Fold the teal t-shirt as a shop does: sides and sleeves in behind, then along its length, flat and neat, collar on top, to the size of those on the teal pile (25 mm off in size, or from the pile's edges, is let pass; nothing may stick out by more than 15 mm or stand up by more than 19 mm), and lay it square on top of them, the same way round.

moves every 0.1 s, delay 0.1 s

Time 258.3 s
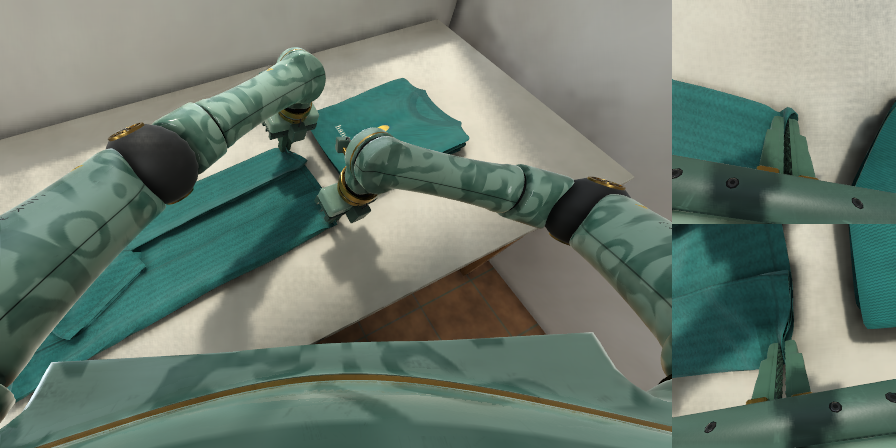C561 R492624321469594512584521551006e578577295 L461626370469594512583521551004e440561304

hold
hold
hold
R500500499
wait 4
R499498499501500499500 L500498499501500499500
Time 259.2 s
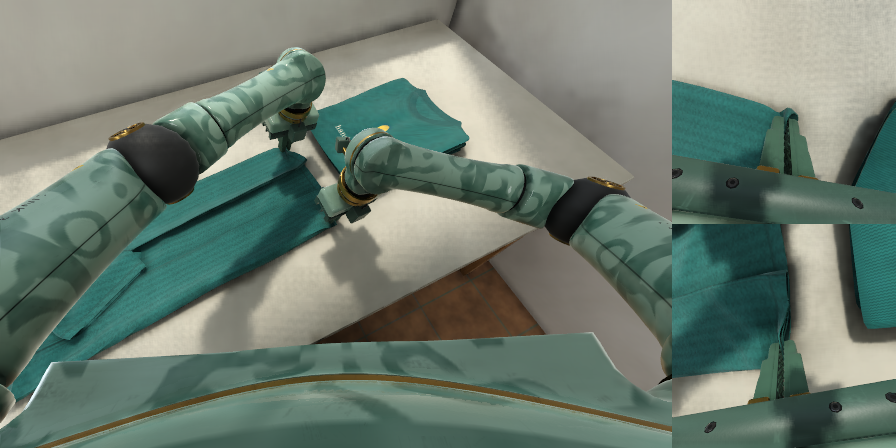C561 R491624321469594512584521551003e578577295 L461626370469594512583521551003e440561304

R498496499502500498500 L499495499501500498500
R497493498502500497500 L497492498501500497500
R496490497501499497500 L496490497502500497500
R496489497501500497500 L495489496502500497500
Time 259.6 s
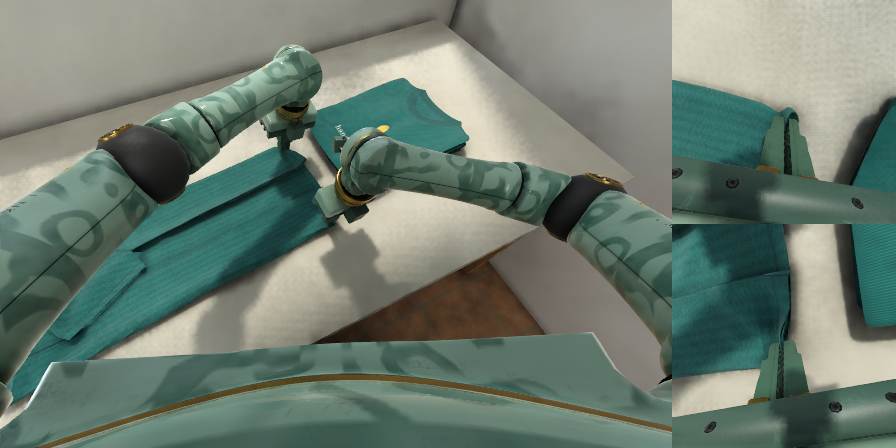C561 R491622320472595514584518551003e577576296 L461624370472595513584518551003e436561304

R495489497502500498500 L495488496501500498500
R494487496502500498500 L494487496501500498500
R494486495501500498500 L493486495501500498500
R492485495501500498500 L492485494501499498500
